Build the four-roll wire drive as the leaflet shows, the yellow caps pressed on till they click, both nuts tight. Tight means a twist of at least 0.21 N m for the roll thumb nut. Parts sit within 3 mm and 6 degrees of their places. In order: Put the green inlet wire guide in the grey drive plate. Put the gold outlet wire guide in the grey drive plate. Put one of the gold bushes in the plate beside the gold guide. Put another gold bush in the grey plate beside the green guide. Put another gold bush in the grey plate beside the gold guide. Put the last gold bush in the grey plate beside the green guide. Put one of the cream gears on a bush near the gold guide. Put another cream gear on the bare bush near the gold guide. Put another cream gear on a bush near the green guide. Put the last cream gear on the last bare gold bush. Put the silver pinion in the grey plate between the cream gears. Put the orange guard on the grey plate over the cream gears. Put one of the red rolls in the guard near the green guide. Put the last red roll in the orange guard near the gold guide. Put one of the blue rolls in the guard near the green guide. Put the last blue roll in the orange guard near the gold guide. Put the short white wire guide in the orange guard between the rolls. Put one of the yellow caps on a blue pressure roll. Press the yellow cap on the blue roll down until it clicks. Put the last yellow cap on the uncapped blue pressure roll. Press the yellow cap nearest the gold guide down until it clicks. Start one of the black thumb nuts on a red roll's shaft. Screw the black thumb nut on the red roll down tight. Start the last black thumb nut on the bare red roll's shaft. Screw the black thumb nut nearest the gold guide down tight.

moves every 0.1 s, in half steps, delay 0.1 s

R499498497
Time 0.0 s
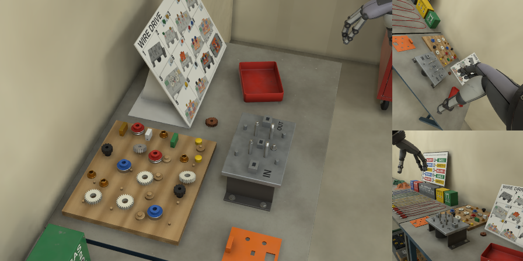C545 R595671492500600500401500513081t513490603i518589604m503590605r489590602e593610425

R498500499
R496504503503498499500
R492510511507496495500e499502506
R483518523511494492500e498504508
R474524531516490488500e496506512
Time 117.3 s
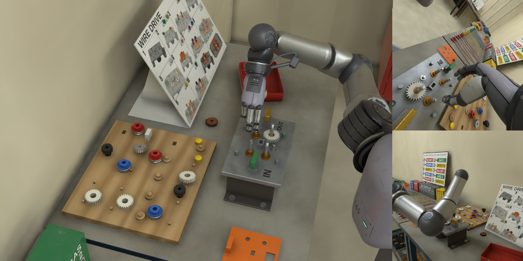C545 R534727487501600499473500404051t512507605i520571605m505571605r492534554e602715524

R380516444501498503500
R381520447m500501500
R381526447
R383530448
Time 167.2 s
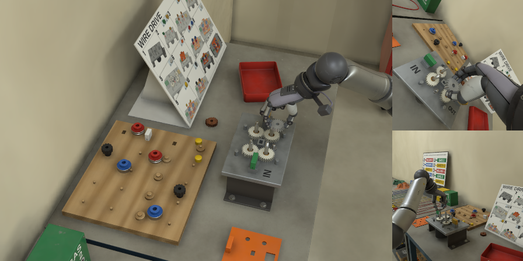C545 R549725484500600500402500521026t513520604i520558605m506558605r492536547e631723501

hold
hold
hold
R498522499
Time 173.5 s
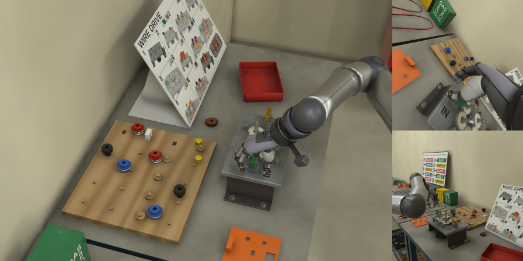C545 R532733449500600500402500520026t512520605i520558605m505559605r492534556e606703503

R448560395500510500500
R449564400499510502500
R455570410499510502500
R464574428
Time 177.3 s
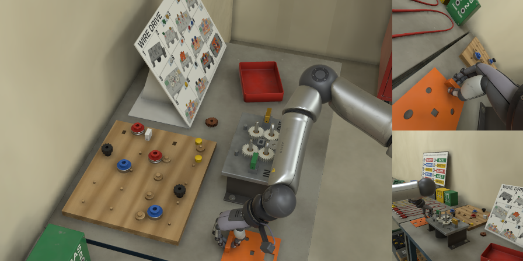C545 R519764424500600500405500530008t513528604i520549605m505549605r492534554e570694482

Rm499493497
Ri499493497r500500498
Rr500500498
Rr500500498
hold
R501494498r500500498
R501476498
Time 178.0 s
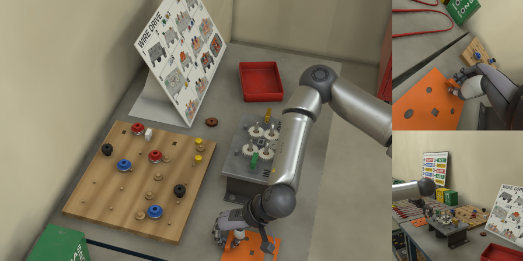C545 R519764424500600500405500530007t513529604i520549605m505549605r492534550e570694482

R501452498
R502422501r500501499
R503400506
R504388522
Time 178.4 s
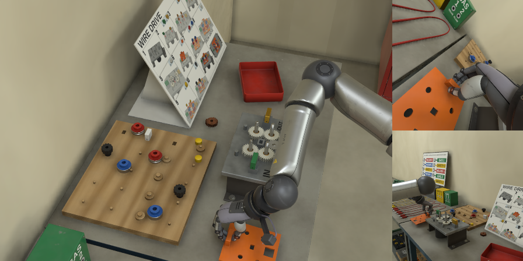C545 R518758424500600500405500530007t513529604i520549605m505549605r492534549e572691483

R508386541
R511396565499500497500r500501499
R513408582e573516555
R515426599
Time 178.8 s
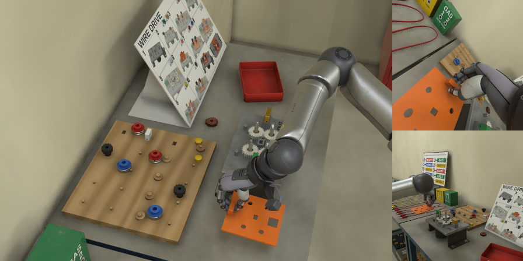C545 R520736433500600499405501530007t513529604i520549605m505549605r492535548e580687490

R515442608501500498500
R515456615502500496500
R518466619500500496500
R517474620
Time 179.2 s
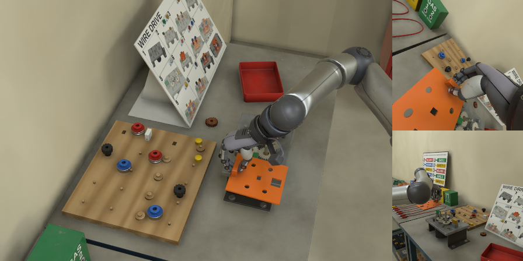C545 R522726452502600499405502530007t513529604i520549605m505549605r492536547e594693499

R518482623499500497500
R518486623
R517488620500500496500
R515488608
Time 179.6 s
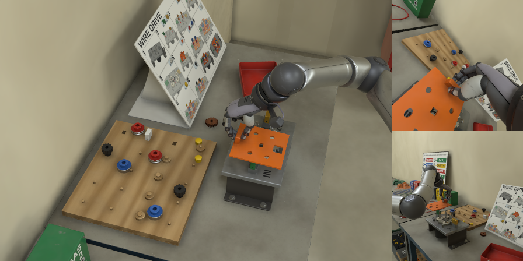C545 R525723472503600498405504530007t513529604i520549605m505549605r492536547e607704503

R512490588
R509502559
R506512535
R503512515
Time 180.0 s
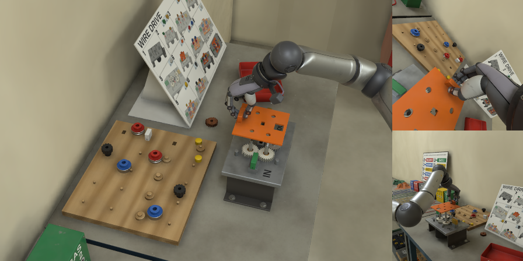C545 R527722489505600498405505529007t513529604i520549605m505549605r492536547e612709504

R500506504
Rt502515494
hold
hold
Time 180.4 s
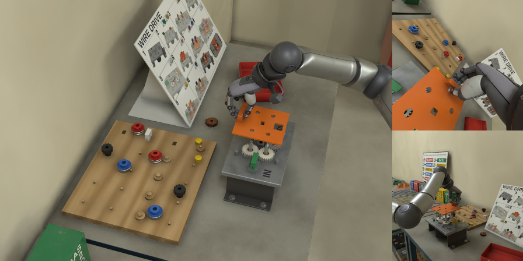C545 R528724491505600498405505529007t513529604i520549605m505549605r492536547e614710504

hold
hold
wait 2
R502508496501500498500
R502518496500500496500
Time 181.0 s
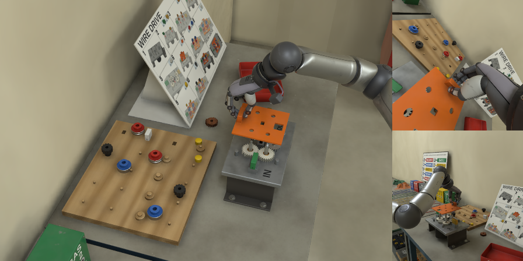C545 R528724491505600498405505530007t513529604i520549605m505549605r492536547e614710504

R502528496
R501530498500498496500
R501532498
R502530496
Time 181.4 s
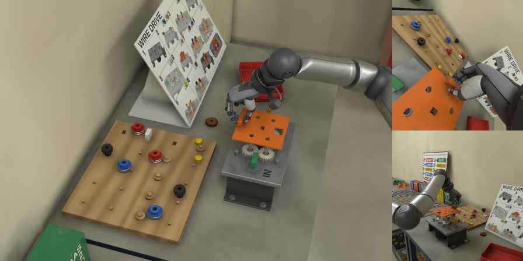C545 R528729491507600498405507529007t513529604i520549605m505549605r492536547e614711504

R502520496
hold
hold
hold
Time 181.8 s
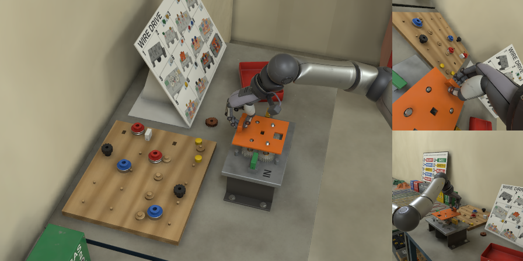C545 R528732491508600499405508529007t513529604i520549605m505549605r492536547e616712504

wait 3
R498500499
R498502499
R498504499
R501504498
R501502498
hold
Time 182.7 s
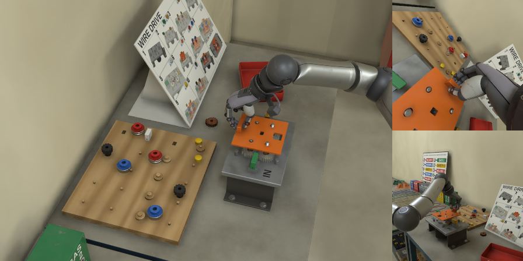C545 R528733491508600499405508529007t513529604i520549605m505549605r492536547e616712504

R499500497
R500500496
R501500498
hold
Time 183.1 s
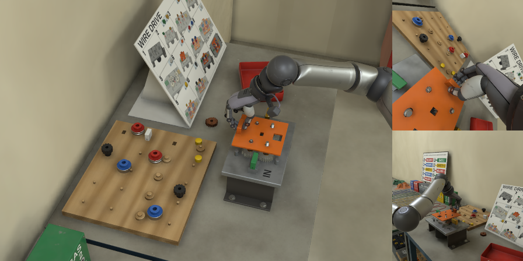C545 R528734491508600499405508529007t513529604i520549605m505549605r492536547e616712504

hold
R499500497
hold
hold
hold
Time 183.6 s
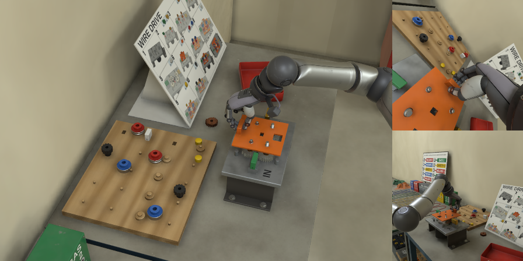C545 R528734491508600499405508529007t513529604i520549605m505549605r492536547e616712504

R501512498
R501524498
R501530498
R501526498t501511496i499495498m500496498
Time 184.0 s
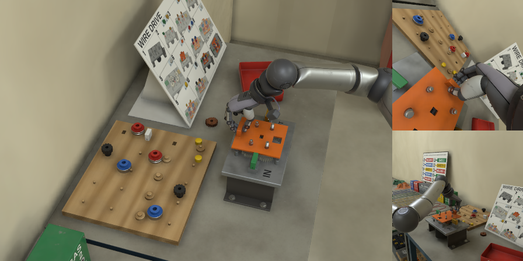C545 R528737491508600499405508529007t513529604i520549605m505549605r492536547e616713504

R501516498t500504499i500498500m500498500
Rt500499500i500501500m500501500
Rt500498500i500502500m500502500
Rt500498500i500503500m500503500
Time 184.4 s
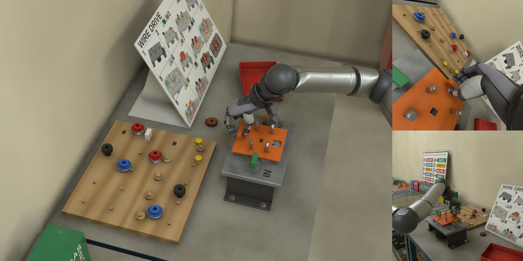C545 R528739491507600499404508529010t513527604i520550605m505550605r492536547e617714504

hold
Rt500499500
Ri500501500m500502500r500499503
Rt500499500i500502500m500502500r500499504
Rr500499504
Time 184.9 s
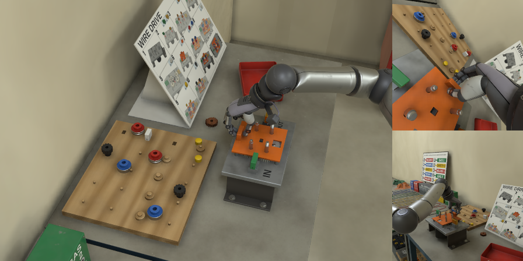C545 R528740491508600499405508529014t513526604i520552605m505553605r492535548e617714504

Rr500499505
Rr500499504
hold
Rt500499500r500500502
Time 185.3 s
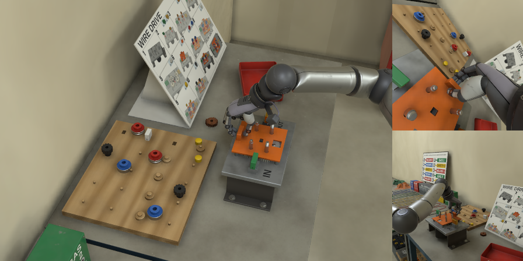C545 R528740491508600499405508529016t513525604i520554605m505554605r492534554e617714504

R499494497
R501476498
R498452499
R494436503500502500500
R482434508500506500500t500495500i500505500m500505500
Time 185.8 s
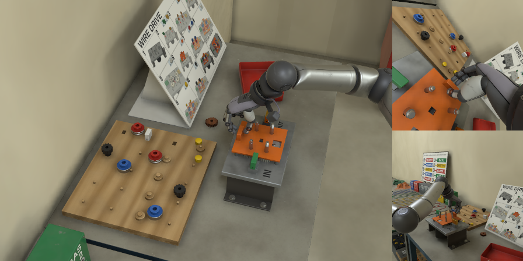C545 R528736491508600498405508529017t513524604i520554605m505554605r492534555e617713504

R459452521501512503500t500490500i500510500m500510500
R435476533503518504500
R411498547503524504500
R396508558504528505500
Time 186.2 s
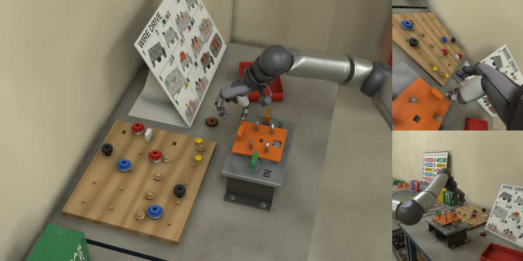C545 R524727493507600498406507533029t513518604i520560605m505560605r492534555e610707504

R388512565503530506500
R385512565503530506500
R386512564503530506500
R391512559505530507500
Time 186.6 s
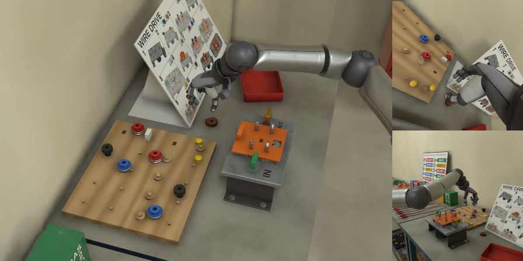C545 R503729505504600498414505550037t513514604i520564605m505564605r492534555e596696500

R406510552503526506500
R425508542503522506500
R454504525
hold
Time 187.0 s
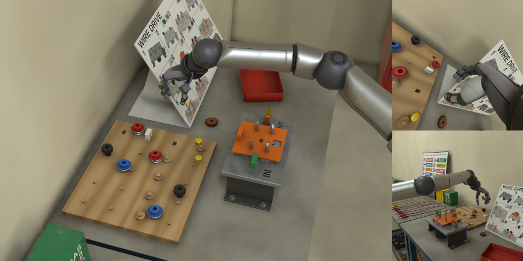C545 R485731515502600499423502564037t513514604i520564605m505564605r492534555e578689488

hold
R502498501
hold
hold
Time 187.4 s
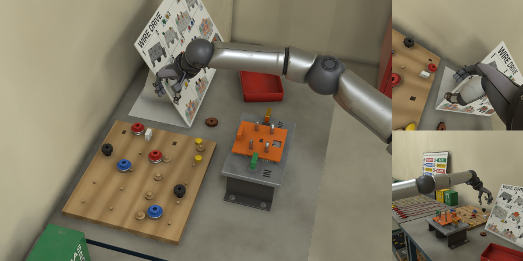C545 R482731517500600500425500566037t513514604i520564605m505564605r492534555e574690485

B501500500
B510501498
B525503495
B540504492
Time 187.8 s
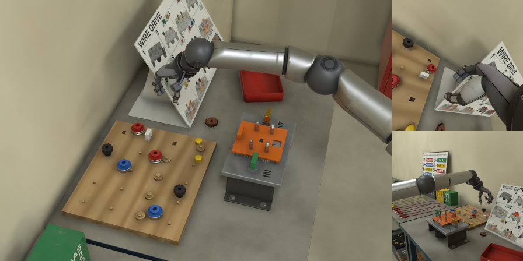C545 R482731517500600500425500566037t513514604i520564605m505564605r492534555e573690485

B548505490
B547505490
B538505492
B522503496
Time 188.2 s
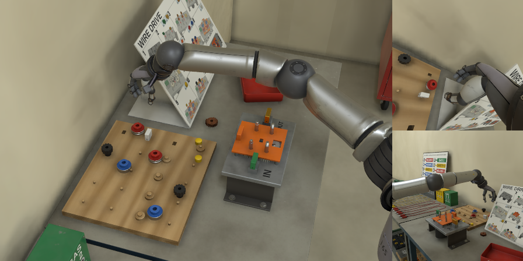C545 R466732516501600500426500568037t513514604i520564605m505564605r492534555e557690482

hold
hold
hold
hold
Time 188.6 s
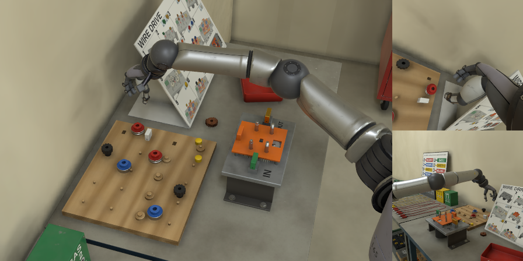C545 R463731517500600500427500568037t513514604i520564605m505564605r492534555e553690482

hold
hold
hold
R500520500500502500500
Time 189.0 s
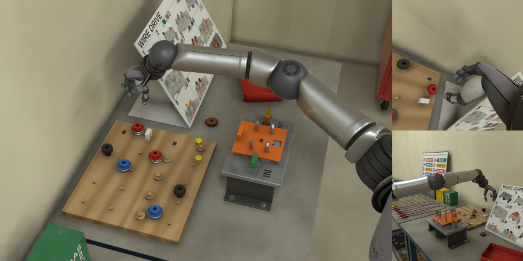C545 R462732516500600500427500568037t513514604i520564605m505564605r492534555e553690481

R495548502500504500500
R489578503500506500500
R488592505
R492586502502504501500
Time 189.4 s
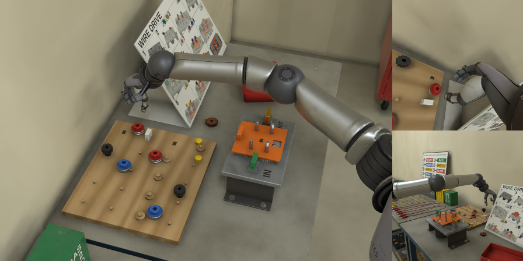C545 R461739517500600500428500570037t513514604i520564605m505564605r492534555e551692480

R497568501
R501538498
hold
hold
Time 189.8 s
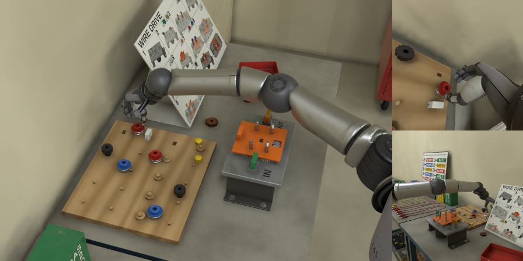C545 R460752517500600500430500571037t513514604i520564605m505564605r492534555e548697479

hold
hold
hold
hold
R502496496
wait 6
R503512499t500502500i499499500m500499500
R502526501t500508499i499497500m500497499r500500499
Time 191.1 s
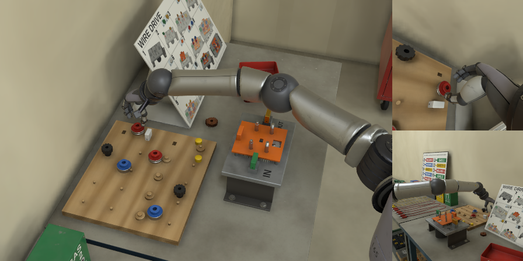C545 R460752517500600500430500571037t513514604i520564605m505564605r492534555e548697479

R500534500t500503500i500499500m500499500r499500500
R500528500t501508499i500496500m500496499r500500499
R501518498t500500501i500499500m500499500r500500501
R501506498499500502500t501507499i500496499m500496499r500500499
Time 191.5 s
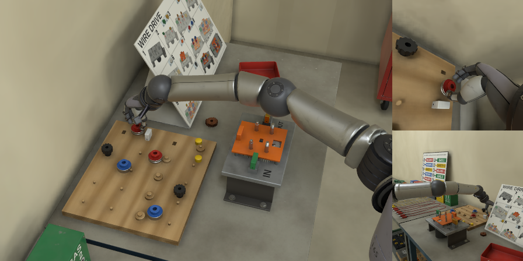C545 R460758518500600500430500571030t513519604i520562605m505562605r491534555e547700478

Rt500496501i500501500m500501501r500500501
Rt500501501i500497501m500498501
Rt499497501i500497501m500497501
Ri500496500m500495500
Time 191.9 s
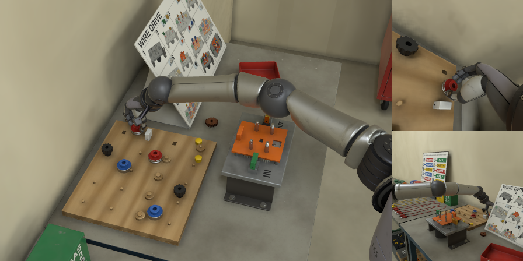C545 R459759518500600500430500571027t513520605i520559605m505560605r492534556e547700478

Rt500501500i500499500m500499500
Rt500507499i500498499m500498499r500500499
Rt501511498i500496499m500497499r500500497
Rt501511498
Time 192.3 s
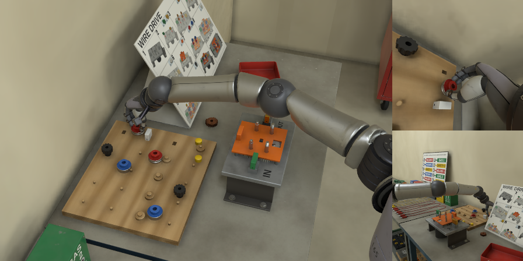C545 R459759518500600500430500571022t513522605i520556605m505557605r492534555e547700478

Rt501507498
Rt500506498i499495499m500498499r500500498
Rt501508498i499494499m500497499r500500498
Rt501509497i499493498m500496498r500500498
Rm500497499r500500498
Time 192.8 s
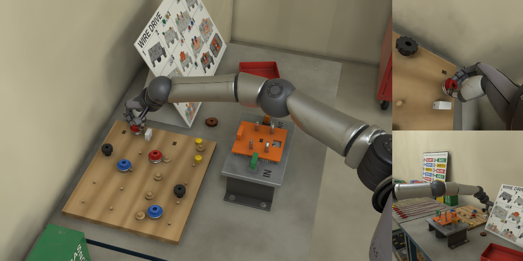C545 R459759518499600500430500571017t513525604i520555605m505555604r492534552e547700478

R504494497t501510497i499493498m500496499r500500498
R504474497r500500498
R506450497500498500500m500497499r500501498
R519424490500492500500e537470532
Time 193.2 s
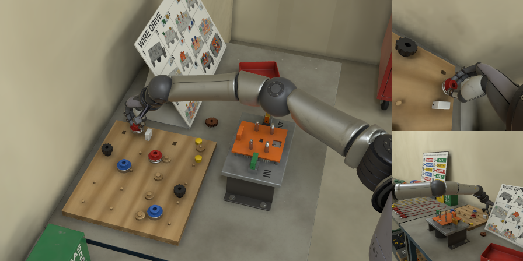C545 R460757518500600500430500571017t512525604i520555605m505554604r492534549e547700478

R537410481500482500500
R567416468500466500500t502512497i499492498m500496499r500501499
R592432456500454500500t502513496m500495498
R608448447500446500500t502515496i498491498r500501499
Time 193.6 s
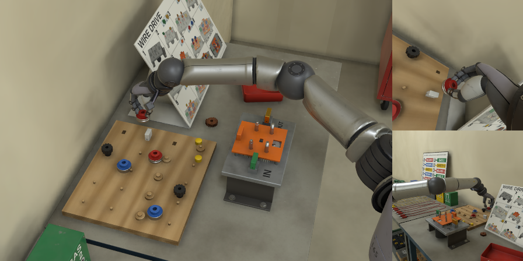C545 R467743514500600500421500561016t512526604i520555605m505554604r492535548e558694486

R613456443500442500500
R614458441500440500500i498490497m500494498
R615460442498438499500
R615460442498438499500
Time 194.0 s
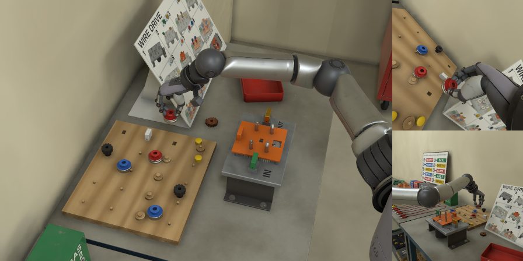C545 R487735505499600501405499530016t512526604i520555605m505554604r492536547e581701497

R615462442499438497500
R616466440499438497500
R618470441499438497500
R618474441499438497500
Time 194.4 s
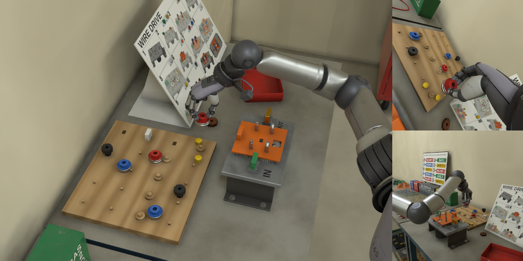C545 R507729495499600500400499493016t512526604i520555605m506554604r492536547e597714498

R618476441501438498500
R618480441501436498500
R615486442499438497500
R604490447499444497500
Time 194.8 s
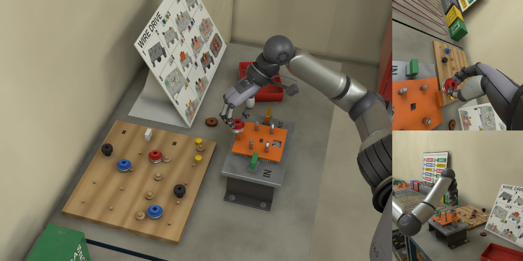C545 R528725485499600501410500457016t512526604i520555605m506554604r492536547e607724495

R588494454499452497500
R563504468498466499500
R538514480496478498500
R517514489
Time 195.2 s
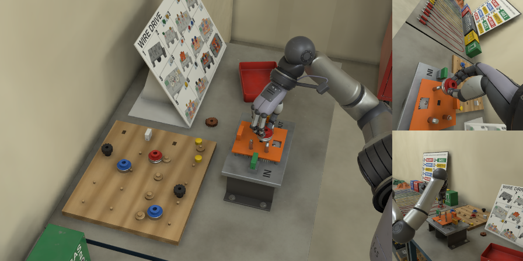C545 R543725478499600501424500435016t512526604i520555605m506554604r492536547e613730492

hold
R500500496501498498500t503515495m499495498
hold
hold
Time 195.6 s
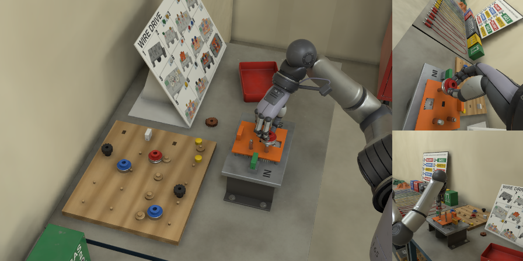C545 R544726477500600500426500432016t512526604i520555605m505554604r492536547e615731491

hold
hold
R498500499
hold
R496500498
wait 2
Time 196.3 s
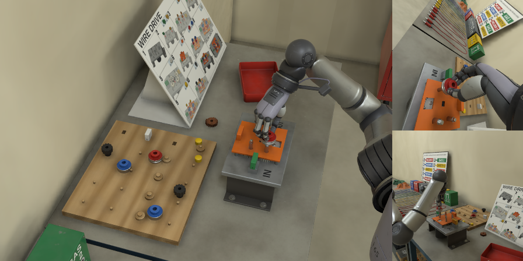C545 R544727477500600500427500432016t513526604i520555605m505553604r492536547e614731491

hold
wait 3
R500506500497500501500
R502512501494500499500
R502522501
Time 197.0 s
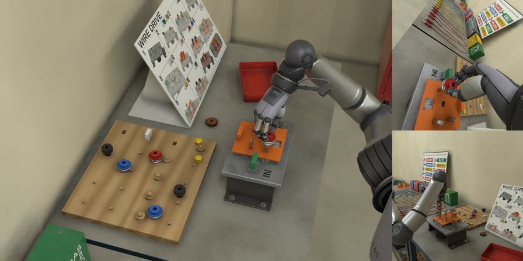C545 R544727477500600499427499432016t513526604i520555605m505553604r492536547e615731491

R503526499
R501522498
R499514497
R498508499
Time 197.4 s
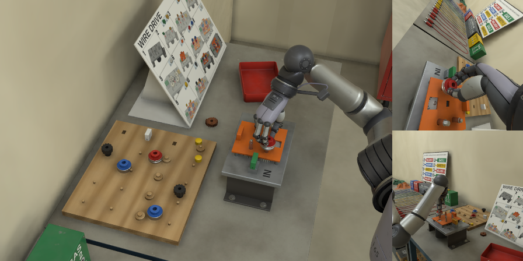C545 R544731477500600497427498432016t513526604i520555605m505553604r492536547e617733489

R498506499
hold
hold
hold
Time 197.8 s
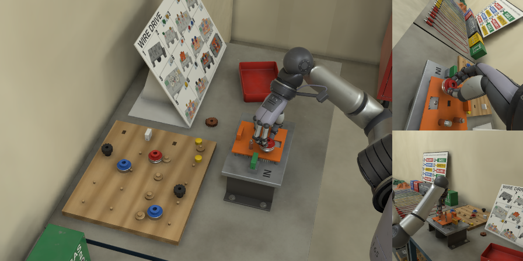C545 R544733477501600497427498432016t513526604i520555605m505553604r492536547e617733489

R499510497
R499520497
R499524497
R501520498t501511497i499492498m500497499
R501512498t500504499i500497499m500499500
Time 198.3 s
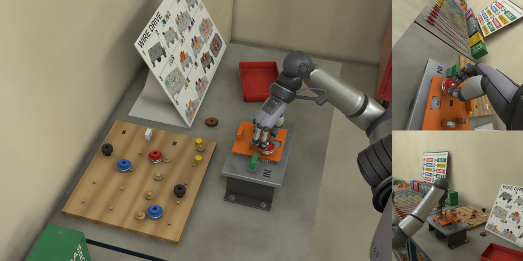C545 R544736477501600497427499432016t513526604i520555605m505553604r492536547e619734488

Rt500499500i500501500m500501500
R499500497t500498500i500502500m500502500
Rt501497500i500503500m500503500
Rt501496500i500504500m500504500
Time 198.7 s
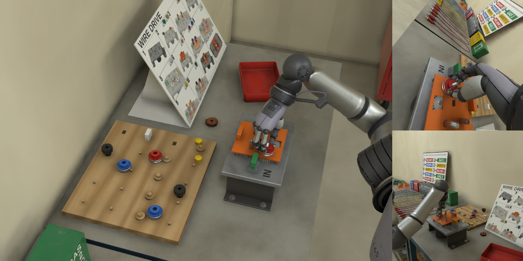C545 R544737477500600497427498432020t512524604i520557605m505555605r492536547e620735487

Ri500503500m500503500
Rt500497500i500501500r500499503
Rm500501500r500498505
Rr500498506
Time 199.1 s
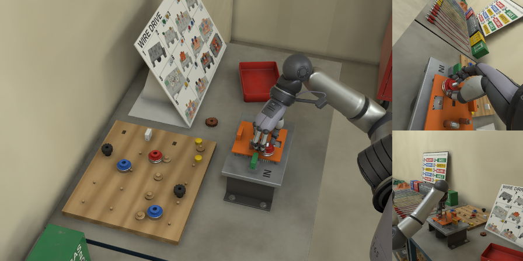C545 R544737477500600497427499432026t513520604i520560605m505558605r492535548e620735487

Rt500499500m501501501r500499505
hold
Rr500500502
hold
R499496497
R499478497
